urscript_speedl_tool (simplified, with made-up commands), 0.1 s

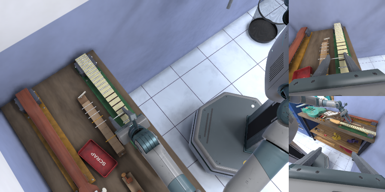R 293 1038 838, -30 67 -68, -87 9 48, 128. L -108 1226 390, -47 64 60, 79 1 61, 57. Base. Camera 1318, 0 93 36, 100 0 0

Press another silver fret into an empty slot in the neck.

right: speedl(in_tool([0.000, 0.000, 0.000, 0.00, 0.00, 0.00]), a=5)
right: rq_move(0)
left: speedl(in_tool([-0.014, 0.055, 0.015, 0.00, 0.00, 0.00]), a=5)
left: rq_move(161)
set_base([0.000, 0.000, 0.00])
